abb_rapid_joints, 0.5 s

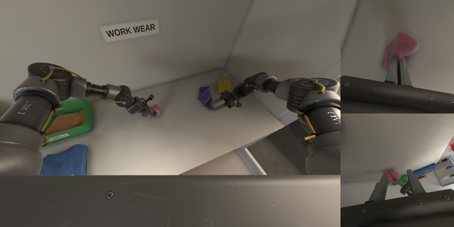R joints 77 37 -113 52 -44 60 30, 578 -287 152, -14 77 -62, -99 -7 14, 45. L joints 83 25 -124 97 -29 -34 -94, 593 144 108, 51 -19 -84, -80 -46 -39, 5. Torso joints 844. Base. Head 0 56. Camera 121 0 747, 56 0 -83, 0 -100 0
T_ROB_R: MoveAbsJ [77.2,36.8,-113.0,51.9,-43.8,60.5,29.6], vmax, fine, tool0;
T_ROB_R: g_MoveTo 44.6;
T_ROB_L: MoveAbsJ [83.2,24.8,-123.6,97.1,-29.2,-34.5,-94.4], vmax, fine, tool0;
T_ROB_L: g_MoveTo 4.6;
Set_torso [843.7];
Set_base [0.0,0.0,0.0];
Set_head [-0.1,56.0];

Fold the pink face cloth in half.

T_ROB_R: MoveAbsJ [77.4,36.9,-112.9,52.2,-43.9,60.4,29.6], vmax, fine, tool0;
T_ROB_L: MoveAbsJ [76.6,21.7,-124.1,100.3,-26.5,-52.3,-97.5], vmax, fine, tool0;
T_ROB_L: g_MoveTo 0.0;
Set_torso [842.5];
